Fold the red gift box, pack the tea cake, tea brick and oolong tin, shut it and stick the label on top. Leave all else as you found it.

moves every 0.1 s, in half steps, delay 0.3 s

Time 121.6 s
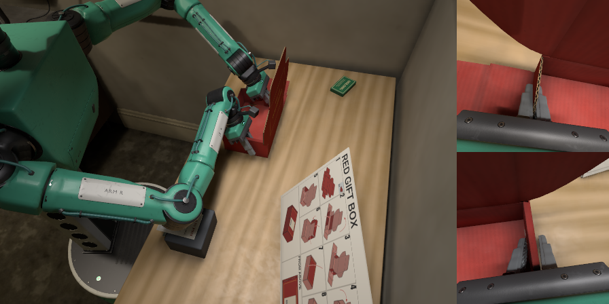C553 R505719414543585471470483406020e456676340 L527723468555582482470499405002e436640538

R498498494
R498504494498500501497
R498512494498500501497
R498520494e499500503
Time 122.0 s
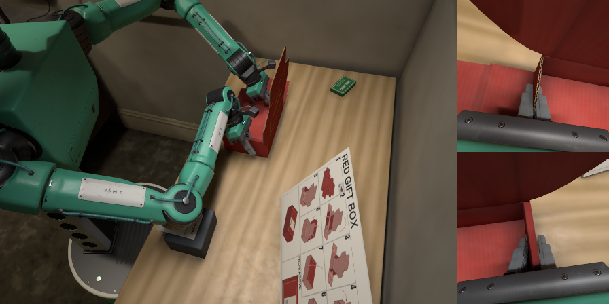C553 R506719414544585472470484406018e456676340 L527723468555582482470499405002e436640538

R498526494
R498532494
R498530494494502502500
hold
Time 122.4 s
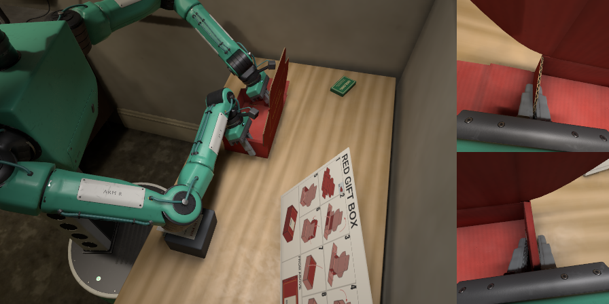C553 R506720414544586473470485406018e456676339 L527723468555582483470500404002e436640537

hold
R500536493491502501500
R499546491
R499546491490502499500
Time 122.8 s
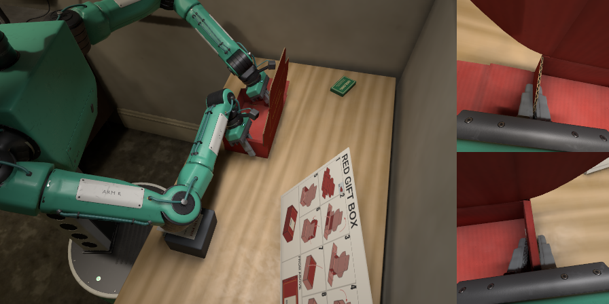C553 R505721414543586473471485406018e456676340 L527723468555582483470500404002e437640537

R501544490490502499511
hold
hold
hold
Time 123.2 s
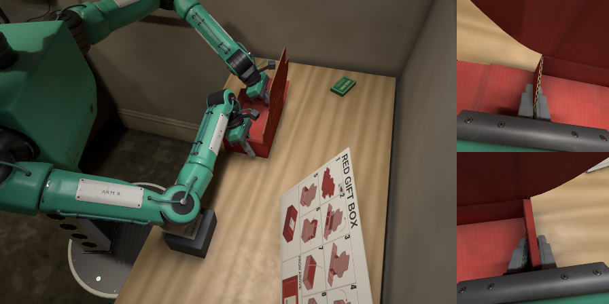C553 R505722414541587473471484406030e456676340 L527723468555582483470500404002e437640537

hold
hold
R506524494500502488504
R505510497508502486509
R505496497511502484500
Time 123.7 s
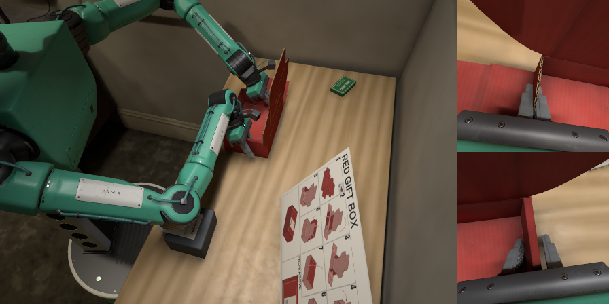C553 R505722414540588473472484406031e456676340 L527723468555582483470500404002e437640537

R504484500514502484500
R503486498
R502492499503500493500
hold
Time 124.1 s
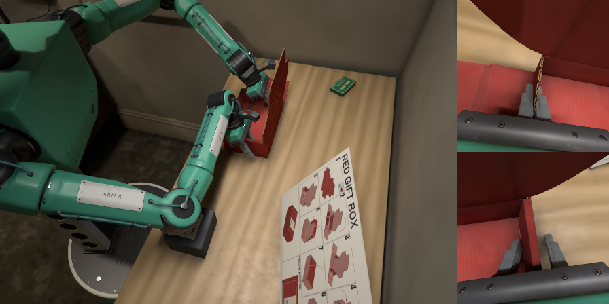C553 R505721415543588480470493405040e455678336 L527723468555582483470500405002e436640538

hold
R499500498502500499480
R500502500503500498460
R500502500505500497500
